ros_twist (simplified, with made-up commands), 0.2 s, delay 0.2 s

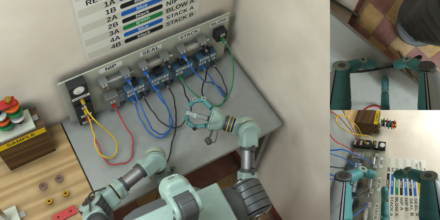R 497 -250 305, 71 71 0, 29 -29 91, 42, tips 0 -29 133, 25 15 132, -25 14 133. L 392 -101 14, 1 -11 -99, -96 29 -5, 42, tips 0 29 133, 25 -15 132, -25 -14 132. Base. Camera -254 172 1761, 46 -21 -86, -42 -91 -1

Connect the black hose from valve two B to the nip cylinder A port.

right_twist: {linear: {x: 0.001, y: -0.002, z: 0.002}, angular: {x: 0.00, y: 0.00, z: 0.00}}
right_gripper: {position: 0.042}
right_thumb: {thumb_x: 0.000, thumb_y: 0.000, thumb_z: 0.000}
right_index: {index_x: 0.000, index_y: 0.000, index_z: 0.000}
right_middle: {middle_x: 0.000, middle_y: 0.000, middle_z: 0.000}
left_twist: {linear: {x: 0.000, y: 0.000, z: -0.003}, angular: {x: 0.00, y: 0.00, z: 0.00}}
left_gripper: {position: 0.042}
left_thumb: {thumb_x: 0.000, thumb_y: 0.000, thumb_z: 0.000}
left_index: {index_x: 0.000, index_y: 0.000, index_z: 0.000}
left_middle: {middle_x: 0.000, middle_y: 0.000, middle_z: 0.000}
cmd_vel: {linear: {x: 0.000, y: 0.000}, angular: {z: 0.00}}
